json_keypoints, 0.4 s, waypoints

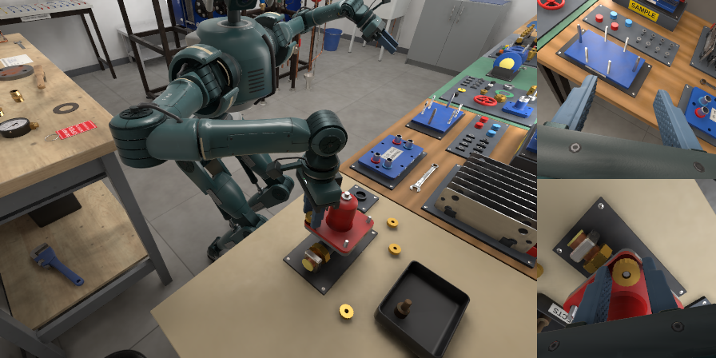R 427 -382 898, 1 1 -100, -65 76 0, 33. L 464 382 1047, 84 0 -55, 0 -100 -1, 60. Base. Camera 503 -777 1354, -31 67 -67, 90 43 1
{"right": {"points": [425.4, -382.9, 1017.9, 444.1, -402.5, 898.0, 409.6, -362.0, 897.8]}, "left": {"points": [363.8, 381.0, 1112.7, 464.2, 341.4, 1046.7, 464.1, 421.7, 1047.2]}, "base": [0.0, 0.0, 0.000]}

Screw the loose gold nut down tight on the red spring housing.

{"right": {"points": [425.9, -383.7, 1019.1, 453.9, -385.3, 899.4, 401.0, -380.2, 898.8]}, "left": {"points": [363.5, 380.8, 1111.7, 464.6, 341.1, 1046.8, 464.4, 421.4, 1047.0]}, "base": [0.0, 0.1, 0.000]}
